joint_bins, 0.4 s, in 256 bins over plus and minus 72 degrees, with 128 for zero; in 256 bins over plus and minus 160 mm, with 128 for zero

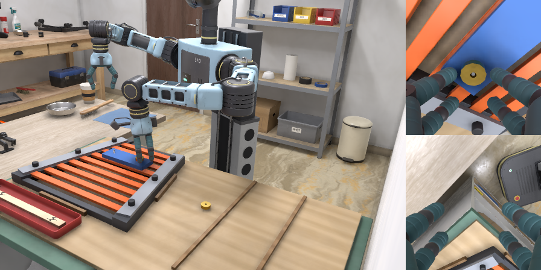R joints 112 64 -93 119 -74 100 75, 400 -241 198, 0 0 -100, -94 34 0, 60, tips 19 -38 131, 19 38 131, -19 37 131, -19 -38 131. L joints 89 52 -91 108 -88 94 -57, 440 208 78, -9 4 -100, -38 -92 -1, 34, tips 19 25 131, 19 -25 131, -19 -24 131, -19 24 131. Torso joints 659. Base. Camera 914 1172 587, -54 -75 -38, -82 57 4

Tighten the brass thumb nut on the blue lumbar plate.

128 128 128 128 128 128 128 137 128 128 128 128 128 128 128 128 128 128 128 128 128 129 128 129 130 120 215 77 128 128 128 128 128 128 128 128 128 128 128 128 128 128 128 128
